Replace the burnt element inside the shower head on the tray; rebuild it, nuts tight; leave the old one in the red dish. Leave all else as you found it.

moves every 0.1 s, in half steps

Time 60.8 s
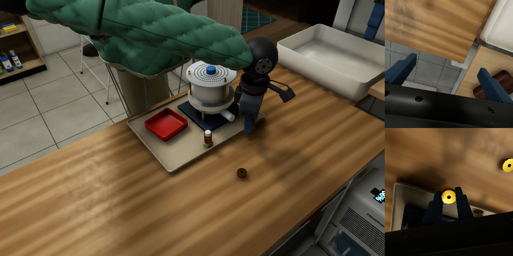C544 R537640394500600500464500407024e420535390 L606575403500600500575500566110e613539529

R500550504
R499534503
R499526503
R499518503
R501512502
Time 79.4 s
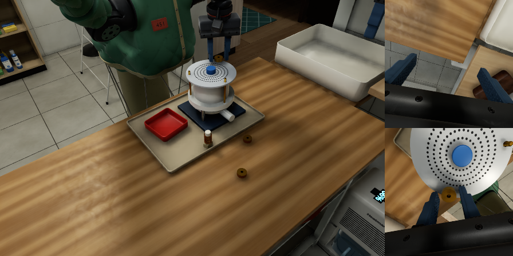C544 R519613445500600501400500492037e408507411 L607574404500600500575500566110e613539529

R499498503498500501477
R499496503
hold
hold
R499496503500498500500
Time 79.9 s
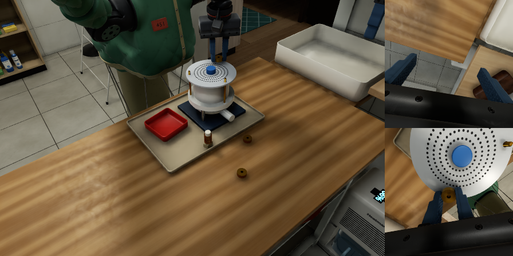C544 R519613444500600500400500492024e409506412 L607575404500600500575500566110e613539529

R499496503500470500500e507528473
R499496503500426500500
R499496503502394499500e504564441
R499496503502384499500e504568441
R499496503502384499500e505568446
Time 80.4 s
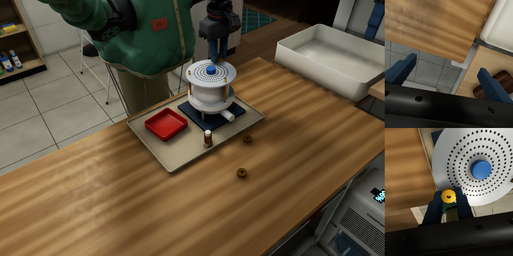C544 R519613444500600500427500432024e408516402 L606575403500600500575500566110e613539529

R499496503500386500500e506564452
R499496503500386500500
R500496504500386500500e511558461
R500496504500384500500
R500498504502384499500e512558465
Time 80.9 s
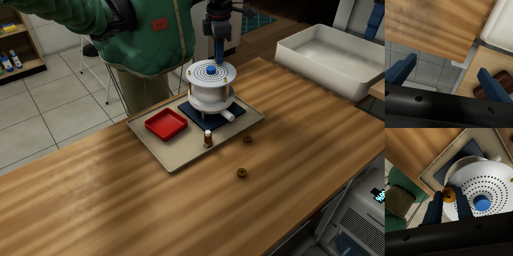C544 R519613444500600499521500402024e408530393 L606575403500600500575500566110e613539529

R500498504502384499500e511556468
R500496504500384500500e512556469
R500496504501386502500
R500496504501386502500e511550472
R500496504500384500500
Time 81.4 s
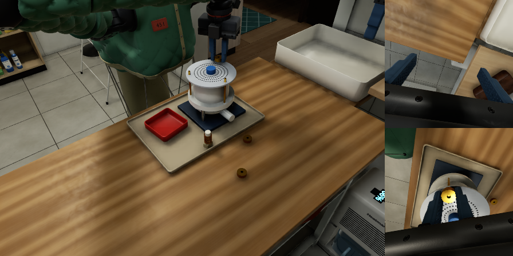C544 R519613444500600499596500470024e409541387 L606575403500600500575500566110e613539529

R499498505501386502500e511548475
R499498505501384502500e514550477
R499498505501386502500
R499498505501386502500e512544481
R499498505501384502500e514548480
